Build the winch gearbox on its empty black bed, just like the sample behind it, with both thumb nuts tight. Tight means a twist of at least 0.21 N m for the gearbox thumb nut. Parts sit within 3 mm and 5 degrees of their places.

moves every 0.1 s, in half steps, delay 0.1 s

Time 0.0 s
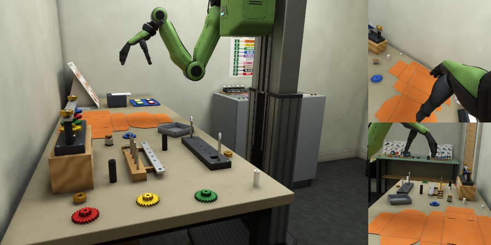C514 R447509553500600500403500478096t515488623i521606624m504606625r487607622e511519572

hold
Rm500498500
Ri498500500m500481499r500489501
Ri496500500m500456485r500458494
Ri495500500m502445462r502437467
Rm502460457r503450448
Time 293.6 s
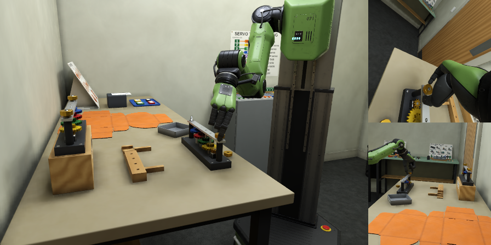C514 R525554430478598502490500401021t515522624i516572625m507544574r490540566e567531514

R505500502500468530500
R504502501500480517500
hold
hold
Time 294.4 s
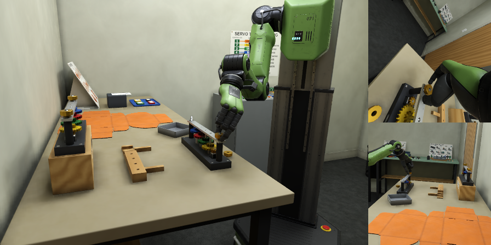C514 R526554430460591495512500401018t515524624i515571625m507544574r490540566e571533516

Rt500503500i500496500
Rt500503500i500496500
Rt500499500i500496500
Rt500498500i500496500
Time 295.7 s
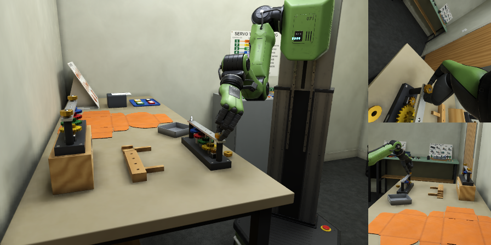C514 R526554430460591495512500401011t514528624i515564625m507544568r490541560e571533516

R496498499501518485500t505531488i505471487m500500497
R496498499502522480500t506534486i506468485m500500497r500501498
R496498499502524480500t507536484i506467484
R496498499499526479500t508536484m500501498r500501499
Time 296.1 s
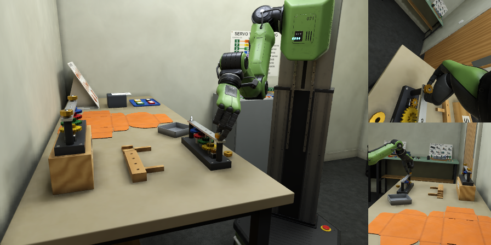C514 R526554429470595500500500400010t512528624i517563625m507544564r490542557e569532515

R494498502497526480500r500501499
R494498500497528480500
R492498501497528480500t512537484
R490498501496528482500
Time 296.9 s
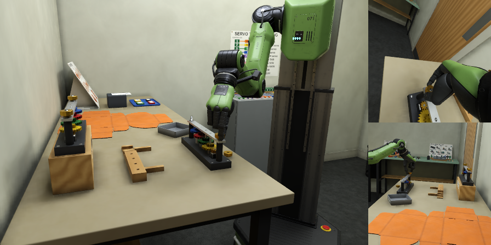C514 R527554429500600500460500408008t513530624i517562624m507545563r490543555e565530513

R486500507490532484500
R486500507490530484500
R484500510488530485500t513535484i504470485
R484500510488530485500
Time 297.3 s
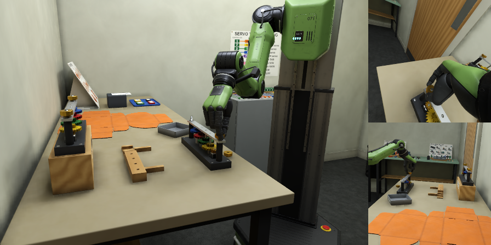C514 R527554429512599492442500419006t513532623i518560624m507545563r490543555e565531515

R482500515487530486500t500527487
R484498520487528486500t497515493i505472485
R486500522487528488500
R485500522487526488500t497516492i505472485
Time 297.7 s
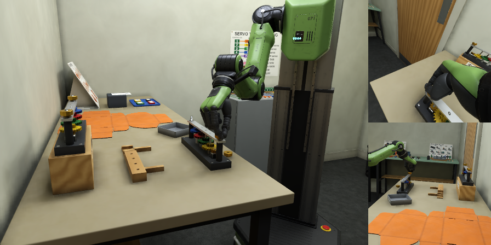C514 R527554427520596479427500432000t523550618i517555623m507545563r490543555e566533517

R487500524488522489500t497518491i505470484
R487500524492514494500i505470483
Rt497519490i506469482
R488502521t497520489i506468481
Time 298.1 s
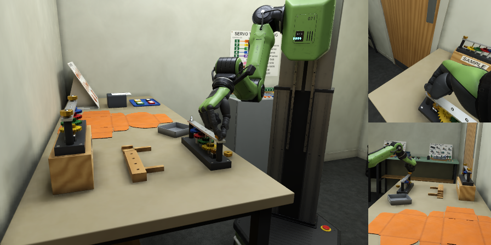C514 R526554427523592468419500442000t523550619i518555624m507545563r490543555e567535520

hold
R496496508500500500500
Ri506467481
Rt497520488
R498498511
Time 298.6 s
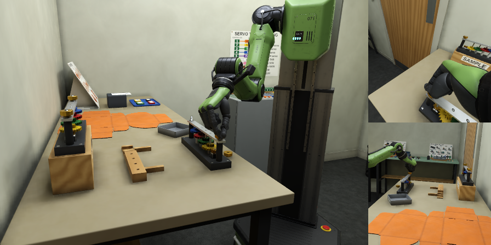C514 R526554427523592468419500442000t523550619i517554624m507545563r490543555e567535520

R498498511t497521488
R499498504500500500500 B500500500
hold
Rt497520487
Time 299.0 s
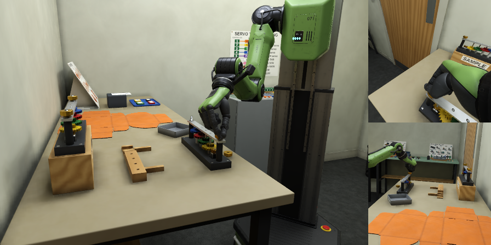C514 R526554427523592467419500442000t523550619i517553624m507545563r490543555e567535520

Ri506469481
Rt498519486i506470482
R501498502500500500500
Rt498518486i505471482
Ri505472483
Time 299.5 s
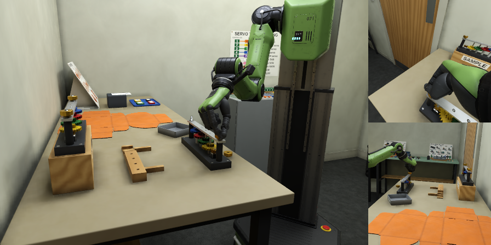C514 R526554427524591467419500442000t524549618i517552624m507545563r490543555e567535519

Rt498518487i505473484
Rt498518487i504474484
Rt500516488i504476486
Rt497504495i500489495m500500502r500499503
Rt494481503i497513504m499499507r500499505
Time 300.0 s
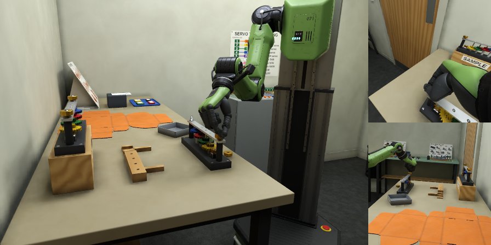C514 R526554427524591467419500442000t525547617i517550623m507545563r490543556e567534519

Rt493469504i496528506m499500507r500497507
R498500505t495471504i496529505m500499505r500498507
Rt497483502m500500502r500499505
Rt498495501i499508499m500500502r500500503
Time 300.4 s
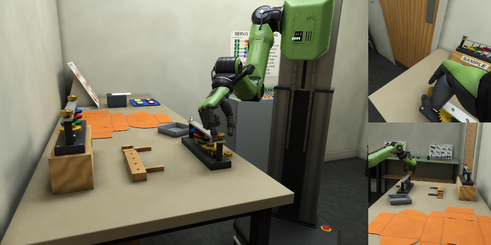C514 R526554427524591467419500442027t518518621i513578629m506544570r490540564e567535519

Rt498500501m500500502
Rt499501501m500500502
Rt499502501m500500502
hold
Rt499502501m500500501
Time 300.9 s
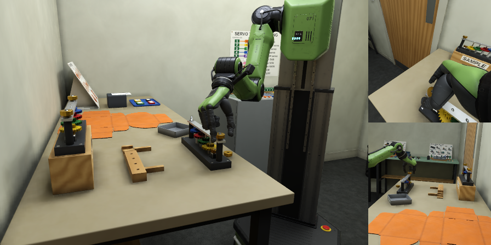C514 R526554427523592467419500442029t516517623i513578629m506544573r490540566e567535520

hold
hold
hold
hold
hold
Rt500501501
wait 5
R494502508515484512500t500503500i500499500
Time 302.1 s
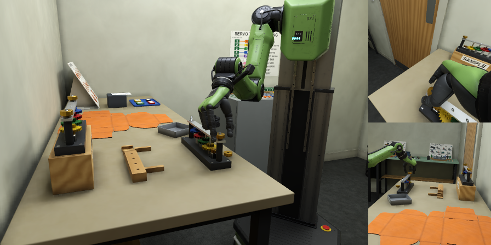C514 R526554427524592467419500442026t515520624i513578629m506544574r490540566e567535520

R493504515524468521500t499502500i499500500
R495502510526458527500
R501500502524454526500
R504496494522452526500
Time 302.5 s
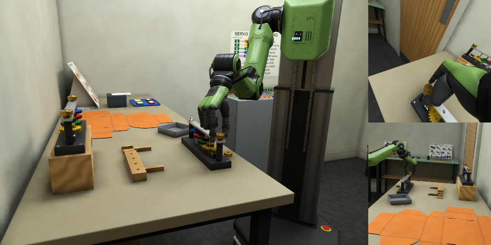C514 R525554430514598487435499424024t515521624i513577629m506544574r490540566e565533518

R506498494518450528500
R505500496515450531500
R506500500511450532500
R506500500509450533500
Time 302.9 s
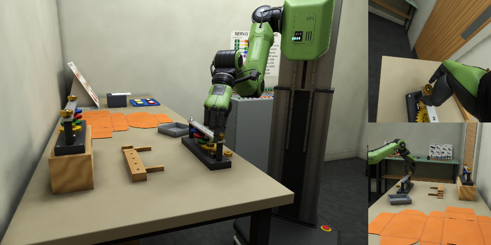C514 R525554430495600501466500406024t515521624i513578629m506544574r490540566e565530514

R508502499507452533500
R508502499504456535500
R507502502500460532500
R503500503501476521500t501500500
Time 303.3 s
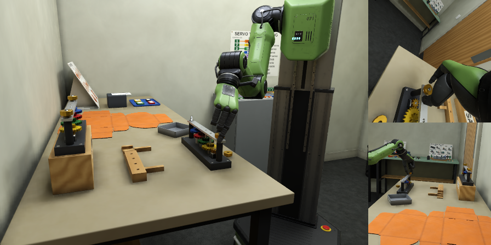C514 R525554429470596500499499400024t515521624i513578629m506544574r490540566e568531514

hold
hold
hold
R502500499
hold
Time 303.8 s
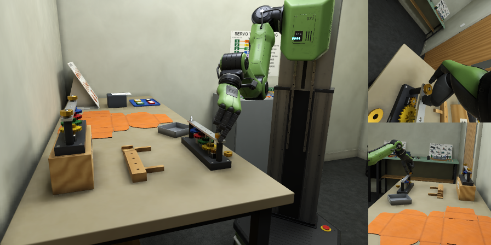C514 R525554430465594498506500400024t515522624i513578629m506544574r490540566e569532515

Rt500504500i501486499
Ri502480498
Rt499504500
Rt500504500i500492499
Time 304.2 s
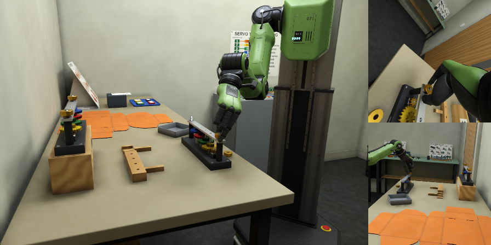C514 R525554430465594498506500400016t515524624i514566628m506544574r490540566e569532515

Rt500501500i500492499
Rt501511497i502480495m500500499r500500499
Rt503525491i506466486m500500497r500500497
Rt504536484i509455475
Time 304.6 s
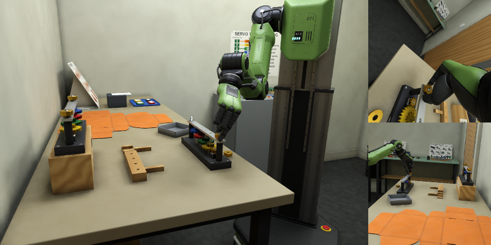C514 R525554429465594498506500400013t515526625i515564628m506544574r490540566e569532515

Rm500500497r500500497
Rt504535485i509457476m500500497r500500497
Rm500500497
Rm500500497r500500497
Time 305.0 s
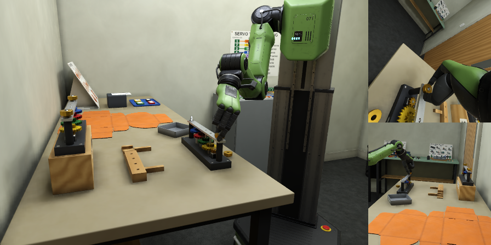C514 R525554429465594497506500400010t515528624i515561627m507544570r490540562e569532515

R505498502501502497500i509458477
R505498502500510489500i509456476m500500497r500501497
R504498501500518483500
R503498501502522480500
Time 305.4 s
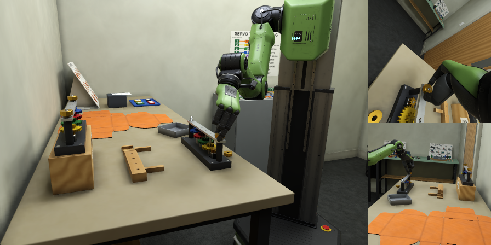C514 R525554429467594498503499400010t514528624i515562627m507544567r490541558e569532515

R503498501500524481500t507534485m500500497r500501499
R501498502500524481500
R501498502498526482500
R501498502497526480500t510534485m500501499r500501499
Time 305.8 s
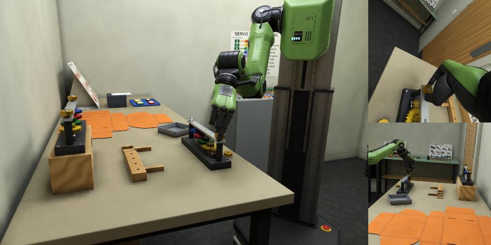C514 R525554429480598502486499401010t511528623i515561627m507544563r490542557e567530513

R501498504497528480500
R501498504495528480500t513534485
R501498504494528483500
R501498504494528483500t516534485
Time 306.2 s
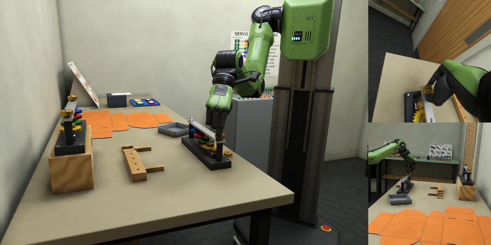C514 R525554429494600501467499405009t508529623i516561627m507545562r490543556e565530513

R501498504493528481500
R501498504493528481500
R501498504492528482500t520534485i509457476
R502498506490528484500
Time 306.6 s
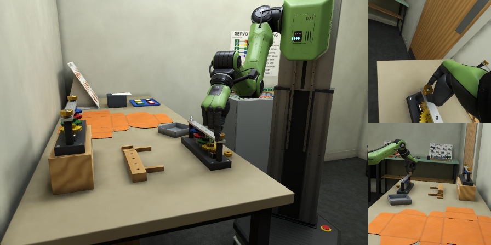C514 R524554429506600496450499414008t505530622i516561627m507545562r490543556e564530514

R502498506491524486500
R503498503495516491500t523533485i509458477
hold
R505498502t525533485
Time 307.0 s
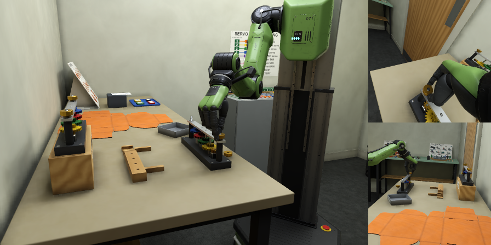C514 R524554429513598489437499422007t504531622i516561627m507545562r490543556e564532516

hold
R504498501500500500500
hold
hold
hold
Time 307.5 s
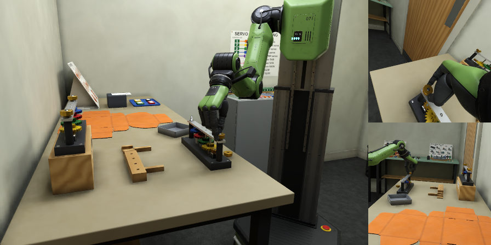C514 R524554429513598488438499422007t504531622i516561627m507545562r490543556e565532516

Rt518524492i505469487
Rt506507499i501490498
R504498501t500499500i500501500
Rt501498500i500502500
Rt502497500i500502499
Rt502496500i499503499m500500501
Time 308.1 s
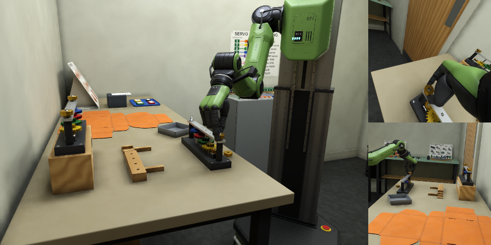C514 R525554429513598488437499422012t503528622i516565628m507545562r490543556e565532516

R496500501t507487501i499513497m500500502r500498505
Rt508490502i499511498m500498507r500499505
Rt508496502i500506499m500497508r500499505
Rt505503501i500499500m500499508r500499505
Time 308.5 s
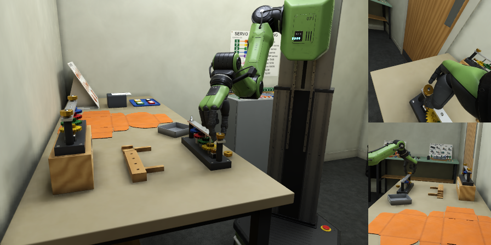C514 R525554429513598488437499422027t510517623i515575625m507544567r490541560e564532516

Rr500499505
Rt502502500m499501503
R502498499i500499500
Rm500500501
hold
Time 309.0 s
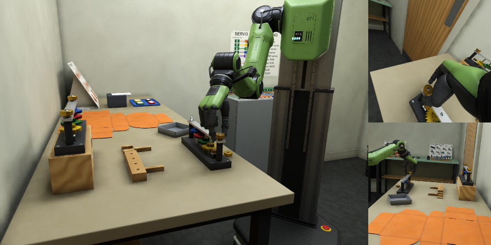C514 R525554429513598488437499422023t515521624i515573625m506544574r490540566e564532516

hold
R501474502
R503450509502500499500
R514446533503496503500
R526464561506490506500
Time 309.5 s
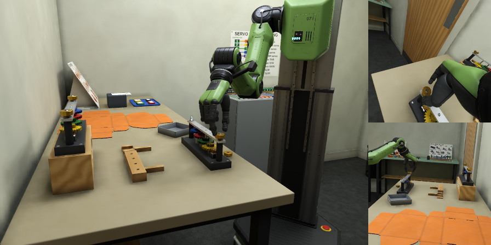C514 R525549430513598489437500422022t515521624i515573625m506543574r490541566e564531515

R534506579510482511500
R534546579511478513500
R531578570511478513500
R524586555509480514500
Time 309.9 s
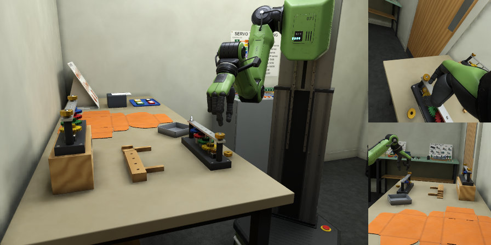C514 R531549445507600495446500416022t515521624i515573625m506543574r490541566e569538524

R517580536505486509500
R509564520504492505500
R505538507
hold
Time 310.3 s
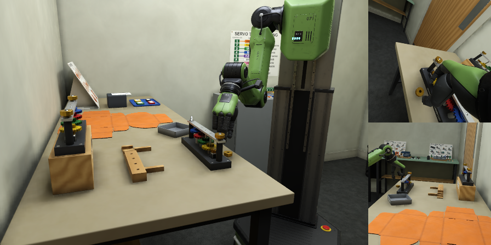C514 R534565453500600500455500411022t515521624i515573625m506543574r490541566e575544535

hold
hold
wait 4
R501508491498498501500t500502500i500497500
R504520486t501508499i501492499m500500498r500500499
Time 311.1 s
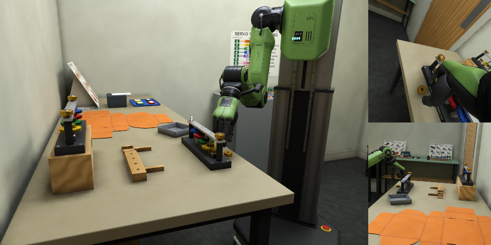C514 R534567454500600500456500410022t515521624i515573625m506543574r490541566e576544536

R504530488500498500500t500503500i500497500m499500500r500499500
R504534492500498500500t500498500i500502500m500500501r500500501
R502530495r500500501
R501524497
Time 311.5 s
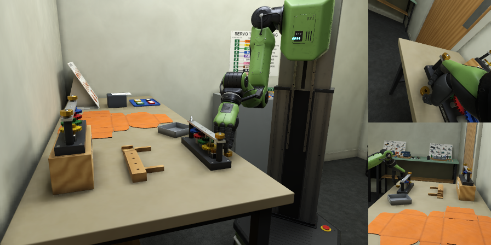C514 R535572451500600500457500410017t515524624i515569625m506543574r490540566e577544536

R500514500
hold
hold
hold
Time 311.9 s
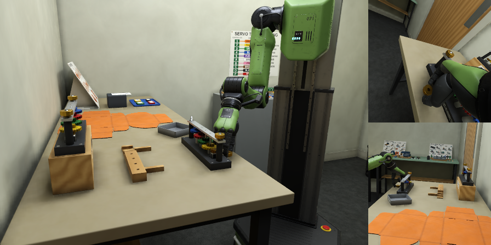C514 R535575451500600499457499410021t515522624i515572625m507543574r490540566e577545536

Rt500504500i500496500
hold
hold
Rt500503500i500496500
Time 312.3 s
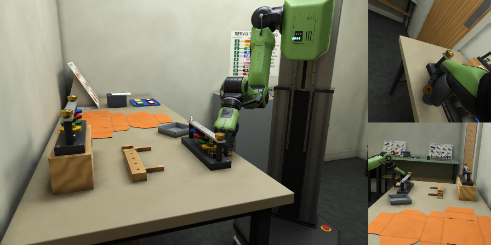C514 R535575451500600499457499410016t515525624i515569625m507543574r490540566e577545536

hold
Rt500503500i500496500
Rt500501500i500498500
Rt501507499i501493498m500500498r500500498
Rt501512497i502487496m500500497r500500497
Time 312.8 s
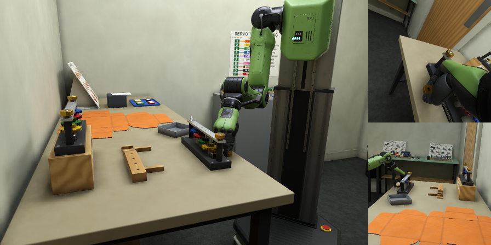C514 R535575451500600499457499410014t515526624i515566626m507543574r490540566e577545536

Rt501513497m500500497r500500497
Ri501488497m500500497r500500497
Rt500509498i500491498m500500497r500500497
Rt500506499i500494499m500500497r500500497
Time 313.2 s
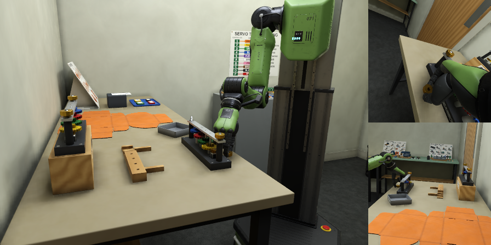C514 R535575451500600500457499410012t515527624i515565625m507544570r490540562e577545536

Ri501495499m500500497r500501497
Rt501506499i501494499m500500497
Rm500500497r500501498
Rm500501498r500501499
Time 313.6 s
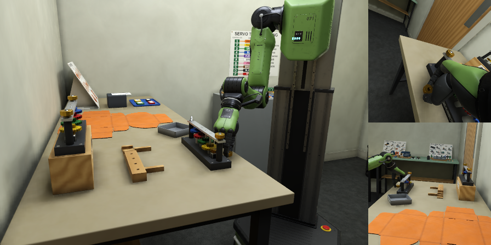C514 R535575451500600500457500410013t515527624i515565625m507544567r490541559e577545536

Rt501508498i501492498m500501498r500501499
Rt501506499i501494499
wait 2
R498474501t502508498i501493498
R496444506500502500500t502509498i501491497
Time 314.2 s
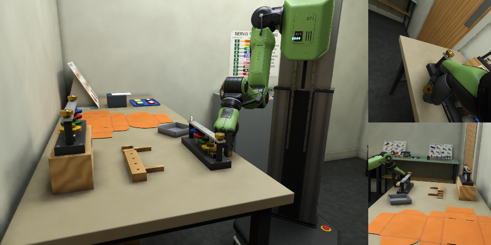C514 R535575451500600500457500410013t515527624i515565626m507545564r490542557e577545536

R483416517500508500500t501508498i501493498
R473408531500514500500t500506499i500495499
R459412546500522500500i500494499
R450426556500530500500t501508498i501492498
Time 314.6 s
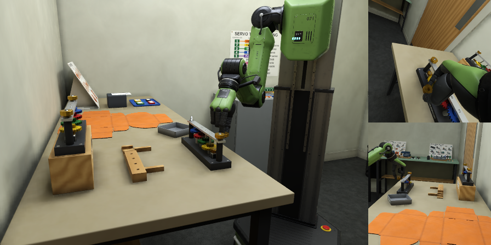C514 R531558456500600499451499413013t515527624i515566626m507545564r490542557e573544535

R446444559500534500500t501509498i502490497m500500499r500501499
R446460559502534499500t501511497i502489497
R448470558502534499500t501512497i501488497
R448478558500534500500t501511497i501490497r500500499
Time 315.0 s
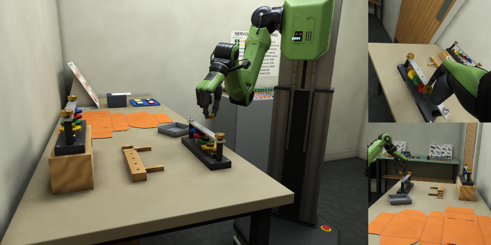C514 R520547468500600499431499427012t515527624i516565625m507545563r490543556e562542540

R450488556500534500500t501506499i501494499
R451496555500534500500t501505499i501495499r500499500
R458508549502528499500m500500501r500499501
R467518539502522499500
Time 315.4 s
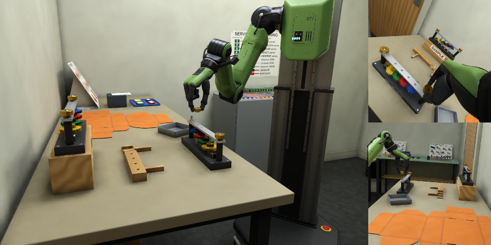C514 R510545479500600499416499446013t515527624i515565626m507545563r490543556e552541548

R480516522500512500500m500500502r500500501
R493506509501504502500
hold
R500498500
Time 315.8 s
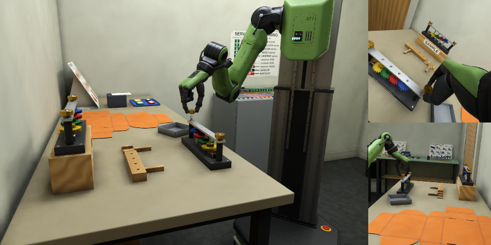C514 R507548484500600500412499453013t515527624i515565626m507545565r490542557e549540554

hold
R500498500501496502500
R500498500499494504500
hold
hold
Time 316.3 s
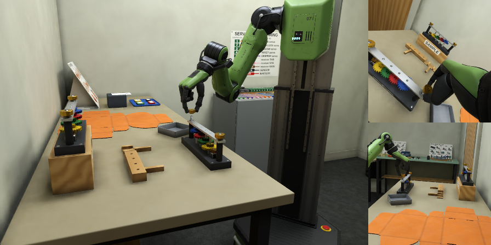C514 R506547483498600500413498451013t515527624i515565626m507545565r490542557e549540554

hold
R500502500
R500506500500498500500
R500508500
R500510500
